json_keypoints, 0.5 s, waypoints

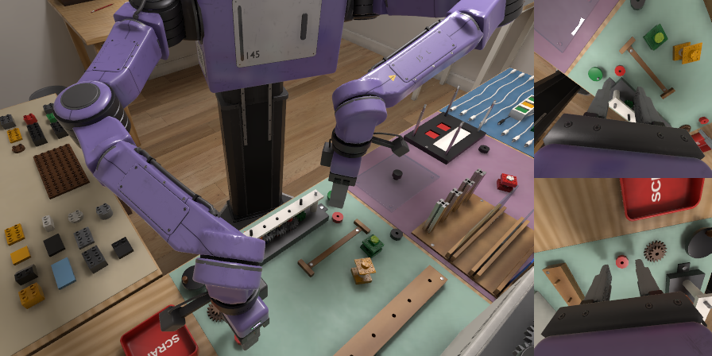R 618 -232 851, 0 0 -100, -94 -33 0, 44. L 439 30 902, 0 0 -100, 82 -58 0, 43. Base. Camera 829 -254 1404, -67 22 -71, 31 95 0
{"right": {"points": [618.7, -232.0, 971.0, 648.5, -221.5, 850.9, 588.4, -242.4, 851.0]}, "left": {"points": [439.5, 30.3, 1021.7, 465.0, 11.7, 901.8, 414.0, 47.8, 901.6]}, "base": [0.0, 0.0, 0.000]}

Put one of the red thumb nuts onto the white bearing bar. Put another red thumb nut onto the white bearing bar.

{"right": {"points": [619.9, -233.0, 963.0, 650.3, -221.9, 843.1, 590.4, -243.3, 842.8]}, "left": {"points": [437.6, 42.7, 963.7, 461.1, 22.5, 843.6, 413.9, 63.5, 843.8]}}
